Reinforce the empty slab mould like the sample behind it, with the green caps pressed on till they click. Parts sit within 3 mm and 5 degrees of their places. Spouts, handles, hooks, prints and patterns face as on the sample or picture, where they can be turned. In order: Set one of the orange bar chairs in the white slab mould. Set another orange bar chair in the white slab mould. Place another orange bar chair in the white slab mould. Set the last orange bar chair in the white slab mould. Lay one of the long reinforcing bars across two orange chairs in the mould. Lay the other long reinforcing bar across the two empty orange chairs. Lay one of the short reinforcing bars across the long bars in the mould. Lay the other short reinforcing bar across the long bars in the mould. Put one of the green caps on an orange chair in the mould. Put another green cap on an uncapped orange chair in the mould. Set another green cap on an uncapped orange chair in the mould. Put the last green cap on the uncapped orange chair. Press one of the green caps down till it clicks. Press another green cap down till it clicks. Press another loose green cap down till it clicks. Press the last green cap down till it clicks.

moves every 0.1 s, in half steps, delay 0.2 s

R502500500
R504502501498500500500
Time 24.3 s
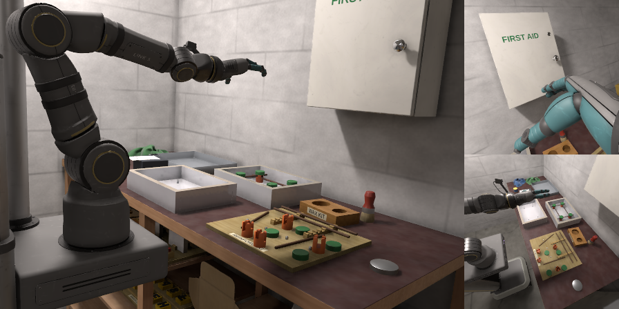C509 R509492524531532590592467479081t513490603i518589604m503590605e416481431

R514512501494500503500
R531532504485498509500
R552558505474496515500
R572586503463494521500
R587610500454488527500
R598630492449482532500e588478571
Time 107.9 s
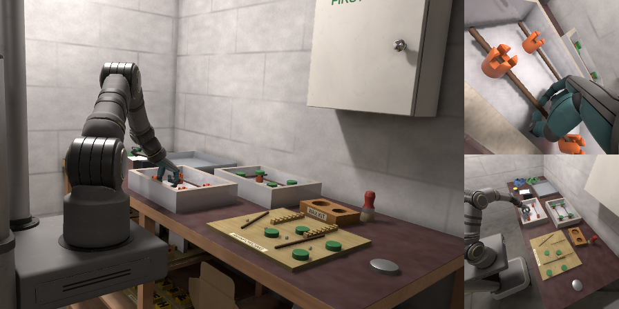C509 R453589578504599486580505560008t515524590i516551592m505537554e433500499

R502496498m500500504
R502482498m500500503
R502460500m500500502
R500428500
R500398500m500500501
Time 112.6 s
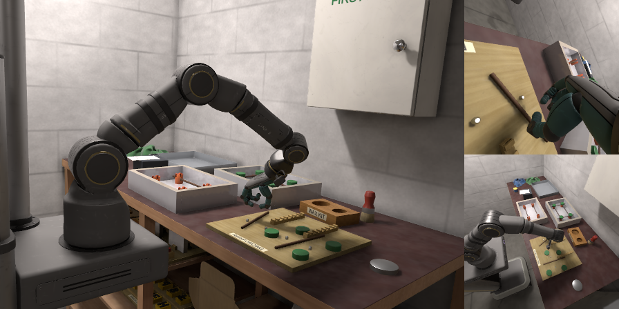C509 R523583520510598518413500549009t515524590i515555591m505537562e481500471

hold
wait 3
R500516500
R500532502
R500544502
R502546502
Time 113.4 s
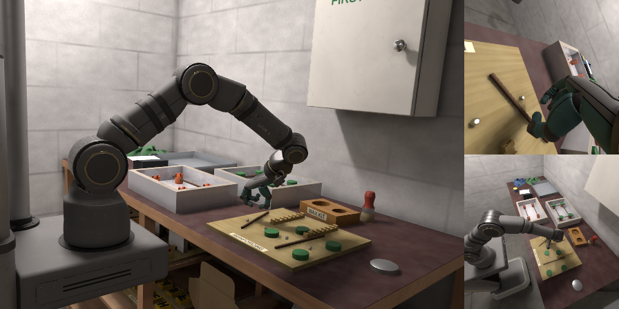C509 R523584520510598518413500549009t515524590i515555591m505537562e480500471

R502540500
R502534500502500500500
R500522500
hold
hold
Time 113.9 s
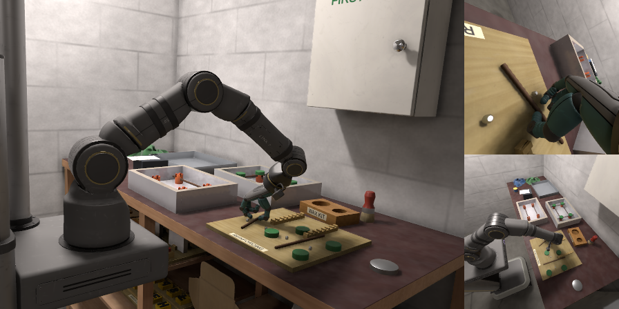C509 R523592520510598518413500549009t515524590i515555591m505537562e483504473

hold
Rt500505500i500496501
hold
Ri500496501
Ri500496500
R502502498i501495500
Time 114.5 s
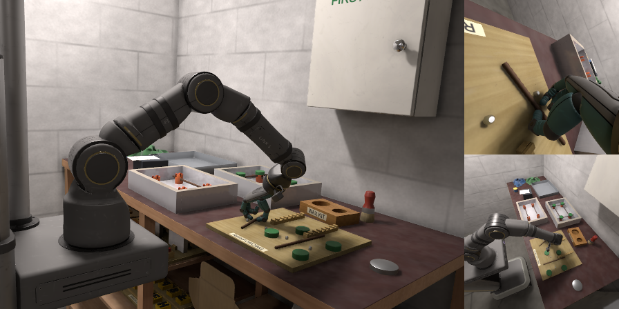C509 R523592520510598519413500549004t515528590i515551591m505537562e484504473

Rt500501500
Rt500503500i501496501
Rt500499500i500501500
Rt500501499i500499499m500500499
Rt500503498i500497498m500500497
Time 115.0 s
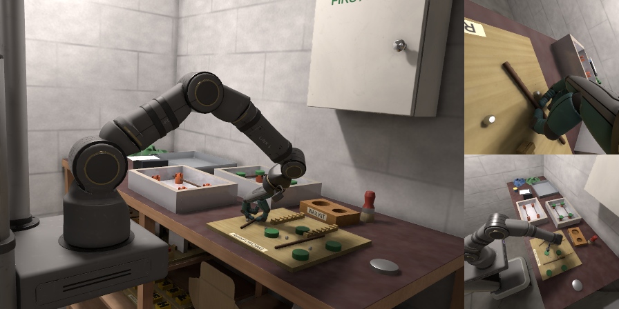C509 R523592520510598519413500549000t515530591i516547591m505537562e484504473

hold
Rm500500497
Rt501503499m500500497
hold
Rm500500497
hold
